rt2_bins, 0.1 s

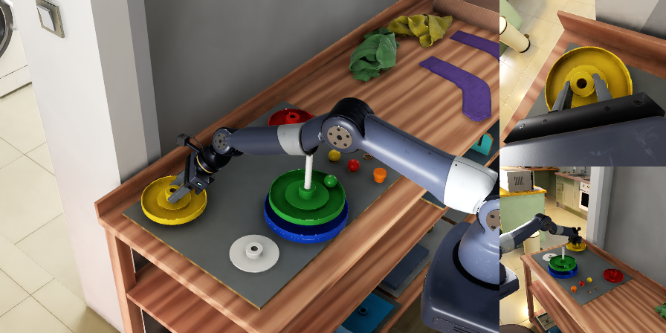R 850 54 64, 59 31 -74, 47 -88 1, 40. Base. Camera 63 1135 1280, 35 -67 -65, -89 -46 0

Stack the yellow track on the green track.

0 121 125 144 128 128 129 171 128 128 128
